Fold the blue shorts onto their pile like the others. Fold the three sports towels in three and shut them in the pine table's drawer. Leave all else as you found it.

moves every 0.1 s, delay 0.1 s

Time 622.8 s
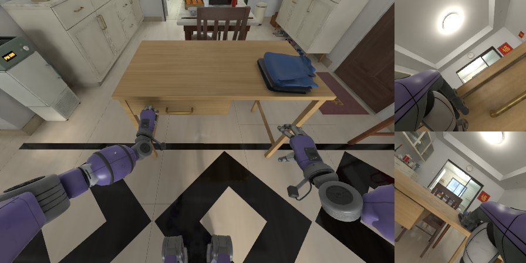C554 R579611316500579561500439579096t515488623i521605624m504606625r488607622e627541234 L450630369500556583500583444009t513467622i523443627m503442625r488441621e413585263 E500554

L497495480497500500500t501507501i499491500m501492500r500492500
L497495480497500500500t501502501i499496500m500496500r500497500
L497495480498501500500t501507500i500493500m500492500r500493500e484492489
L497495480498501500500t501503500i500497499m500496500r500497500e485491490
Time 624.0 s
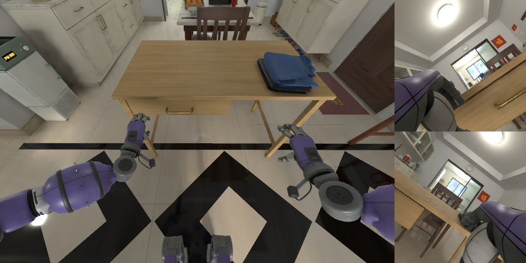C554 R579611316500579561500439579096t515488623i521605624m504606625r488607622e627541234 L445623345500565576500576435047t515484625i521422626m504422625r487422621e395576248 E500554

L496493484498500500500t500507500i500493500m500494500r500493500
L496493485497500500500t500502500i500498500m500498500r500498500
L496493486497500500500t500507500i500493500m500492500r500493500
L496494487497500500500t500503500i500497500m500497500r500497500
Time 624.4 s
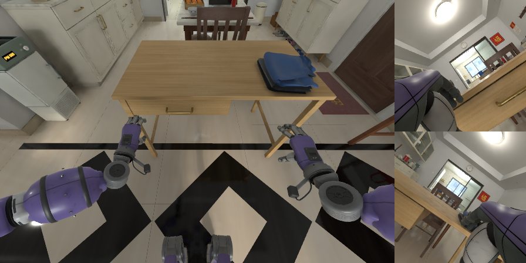C554 R579611316500579561500439579096t515488623i521605624m504606625r488607622e627541234 L444621338500568573500573432058t515490625i521417626m504417625r487416622e391572244 E500554

L495494487t500508500i500492500m500492500r500492500
L495493487498500500500t500504500i500496500m500496500r500496500
L495493488497500500500t500509500i500492500m500492500r500492500
L495493489497500500500t500505500i500496500m500495500r500495500
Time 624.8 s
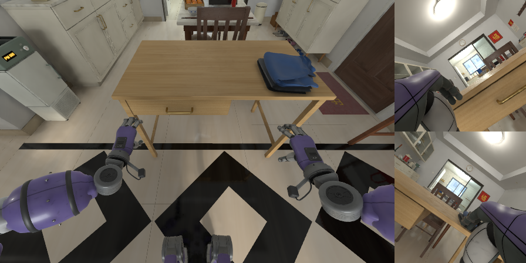C554 R579611316500579561500439579096t515488623i521605624m504606625r488607622e627541234 L442618333500571571500571429071t515496625i521410626m504410625r487409622e387568241 E500554

L495493489497500500500t500508500i500493500m500492500r500492500
L495492490497500500500
L494492491t501506499i500493499m500494499r500494500
L495493492498500500500t501505499i500495499m500495500r500495500
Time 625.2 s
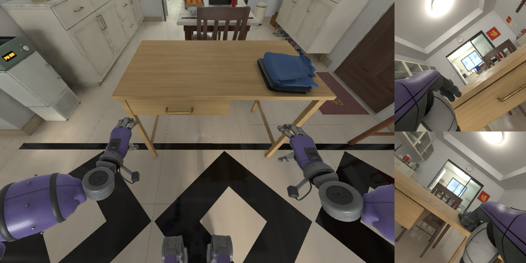C554 R579611315500579561500439579096t515488623i521605624m504606625r488607622e627541234 L440615328500574568500568426088t514505625i521402626m504402626r487401622e384563239 E500554

L494493493497500500500t500505499i500494499m500494500r500494500
L495492494497500500500t500504499
L496494496t500503499i500497499m500496500r500497500
L497496498499500500500
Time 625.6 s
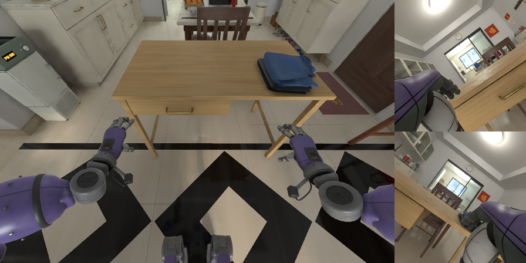C554 R579611316500579561500439579096t515488623i521605624m504606625r488607622e627541234 L438612325500576565500565424096t515510624i521395625m504396625r487395622e382558237 E500554

hold
hold
hold
hold
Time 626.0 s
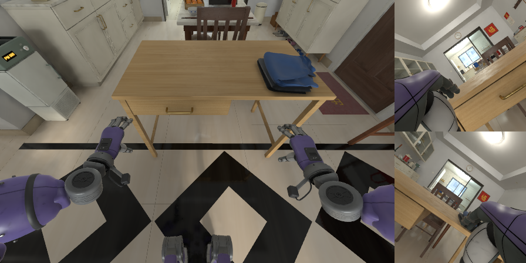C554 R579611315500579561500439579096t515488623i521605624m504606625r488607622e627541234 L437611325500577564500564423096t515512623i521394624m504393625r487393622e381556237 E500554

hold
hold
hold
hold
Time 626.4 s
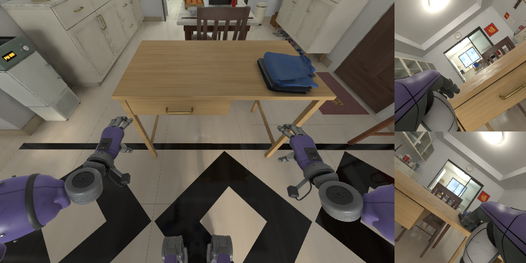C554 R579611315500579561500439579096t515488623i521605624m504606625r488607622e627541234 L437611325500577564500564423096t515512623i521394624m504393625r487393622e381556237 E500554

hold
hold
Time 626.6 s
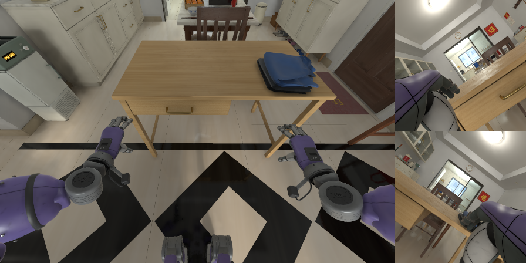C554 R579611315500579561500439579096t515488623i521605624m504606625r488607622e627541234 L437611325500577564500564423096t515512623i521394624m504393625r487393622e381556237 E500554

hold
hold
hold
hold
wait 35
done
